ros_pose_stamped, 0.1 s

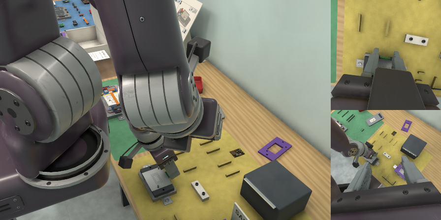R 263 -202 337, 48 47 -74, 75 -65 7, 70. L 314 -24 44, 35 0 -94, 1 -100 0, 33. Base. Camera 52 -545 674, 34 72 -60, 90 -43 0
right_pose: {position: {x: 0.2633, y: -0.2017, z: 0.3373}, orientation: {x: -0.843, y: -0.398, z: -0.341, w: 0.121}}
right_gripper: {position: 0.0698}
left_pose: {position: {x: 0.3138, y: -0.0239, z: 0.0440}, orientation: {x: -0.984, y: -0.005, z: -0.178, w: 0.001}}
left_gripper: {position: 0.0329}
base: {forward: 0.0000, left: 0.0000, turn_left: 0.000}

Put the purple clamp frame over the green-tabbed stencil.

right_pose: {position: {x: 0.2839, y: -0.1924, z: 0.3299}, orientation: {x: -0.816, y: -0.460, z: -0.336, w: 0.099}}
right_gripper: {position: 0.0700}
left_pose: {position: {x: 0.3160, y: -0.0202, z: 0.0616}, orientation: {x: -0.984, y: -0.010, z: -0.177, w: -0.002}}
